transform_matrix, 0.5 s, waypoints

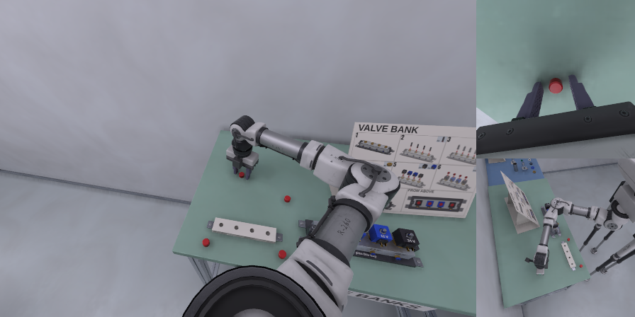R 731 93 14, -1 0 -100, -34 -94 0, 44. Base. Camera 249 15 610, 68 13 -72, 19 -98 0
matrix: 0.940 -0.341 -0.008 0.731 -0.341 -0.940 0.000 0.093 -0.008 0.003 -1.000 0.014; gripper: 0.044
base: 0.000 0.000 0.000

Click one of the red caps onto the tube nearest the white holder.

matrix: 0.940 -0.342 -0.008 0.731 -0.342 -0.940 0.000 0.093 -0.007 0.002 -1.000 0.014; gripper: 0.009
